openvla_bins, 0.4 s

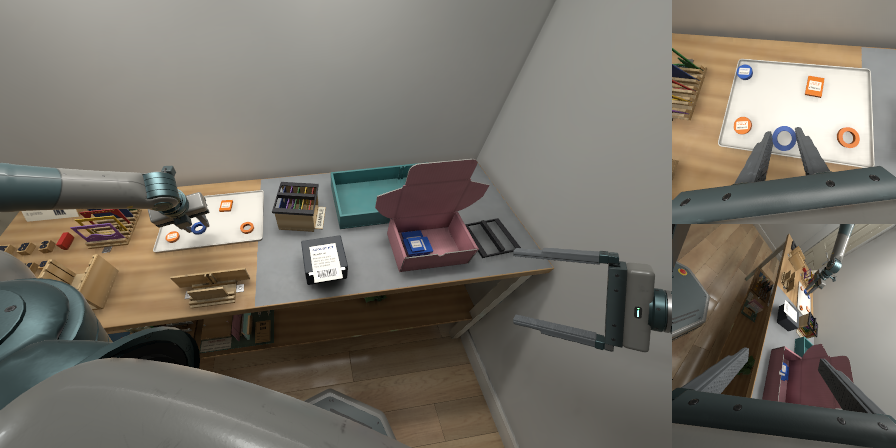R 362 124 533, -72 -3 69, -10 -98 -15, 128. L -429 4 845, -16 29 94, 92 -31 25, 42. Base. Head 21 51. Camera 735, 0 -62 -78

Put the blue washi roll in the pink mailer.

128 128 128 128 128 128 255 197 126 98 128 140 144 73 128 128 128 128 128
